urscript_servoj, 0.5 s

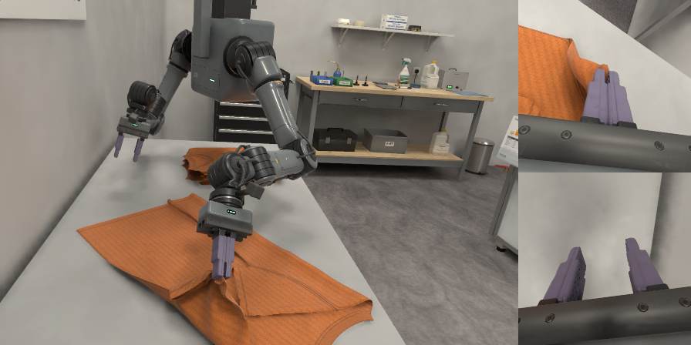R joints 26 4 -63 114 28 -114 142, 389 56 919, 30 5 -95, 93 -24 28, 49. L joints -10 39 37 93 -20 -60 -98, 423 774 931, 41 67 -62, 91 -24 33, 3. Torso joints 407. Base. Camera 720 1288 1344, -54 -77 -35, -83 55 8
servoj([0.4615, 0.0768, -1.1069, 1.9953, 0.4897, -1.9922, 2.4717]) # right
rq_move(123) # right
servoj([-0.1700, 0.6863, 0.6501, 1.6225, -0.3410, -1.0556, -1.7069]) # left
rq_move(246) # left
set_torso([0.407])
set_base([0.000, 0.000, 0.0000])

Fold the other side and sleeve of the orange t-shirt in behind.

servoj([0.4601, 0.0760, -1.1071, 1.9938, 0.4902, -1.9898, 2.4712]) # right
servoj([-0.0719, 0.7232, 0.4791, 1.5905, -0.2865, -1.0613, -1.6986]) # left
rq_move(254) # left
set_base([-0.004, 0.004, 0.0618])
